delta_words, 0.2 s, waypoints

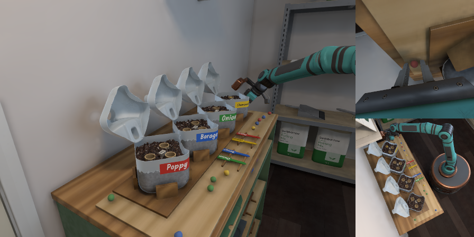R 377 409 1233, -49 82 30, -52 1 -85, 29. Camera 436, -1 36 93, 100 2 0

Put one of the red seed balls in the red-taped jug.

R right 1 close 3
